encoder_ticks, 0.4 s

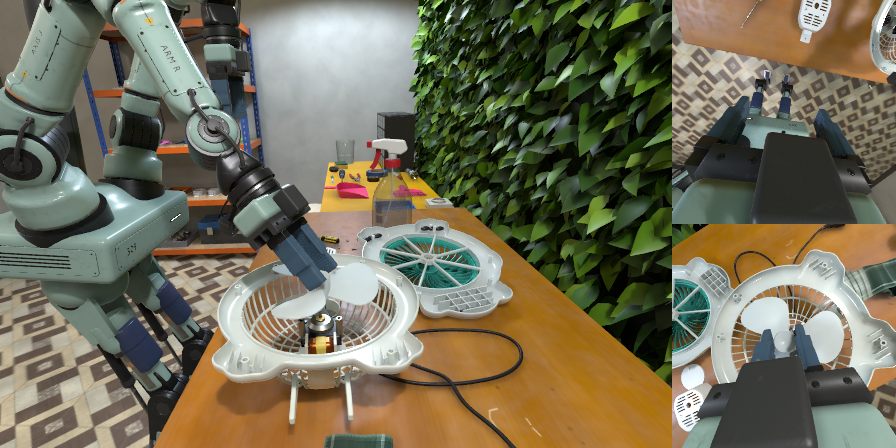R joints -23 32 -51 112 -46 -9 50, 482 -365 893, 60 -22 -77, -34 -94 0, 32. L joints -45 19 0 95 -18 77 50, 295 -36 1091, 0 0 -100, 0 -100 0, 94. Torso joints 326. Camera 517 -788 1111, -2 94 -34, 100 1 -4
1791,2416,1468,3320,1521,1946,2621,32,1538,2262,2046,3132,1839,2926,2612,94,326

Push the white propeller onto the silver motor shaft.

1792,2436,1459,3322,1535,1924,2618,0,1538,2262,2046,3132,1839,2926,2612,94,326
